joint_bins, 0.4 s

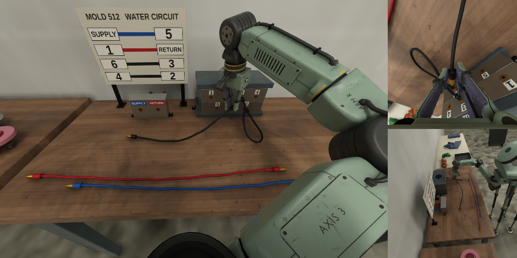R joints 70 115 -69 94 105 -104 77, 707 -170 140, 15 -16 -97, 74 68 0, 16. Torso joints 558. Base. Head -2 40. Camera 241 -3 417, 76 -3 -64, -4 -100 0

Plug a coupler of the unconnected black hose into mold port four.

139 120 143 105 123 120 42 0 128 128 128 128 128 128
